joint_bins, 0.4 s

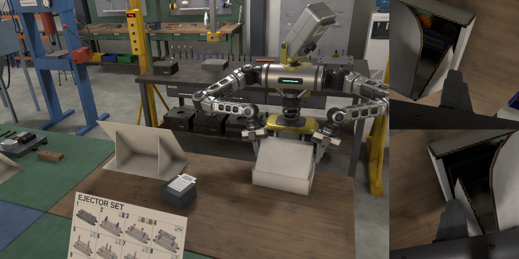R joints 66 46 -82 126 -124 75 84, 392 -93 108, 31 24 -92, 2 97 26, 0. L joints 80 63 -93 129 -112 63 71, 396 169 127, 30 -26 -92, 3 97 -26, 0. Torso joints 478. Base. Camera 1690 191 939, -81 -37 -46, -38 92 -8

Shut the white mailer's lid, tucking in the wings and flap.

127 128 127 128 126 127 128 0 156 134 138 118 195 154 30 1 130 128 128 128
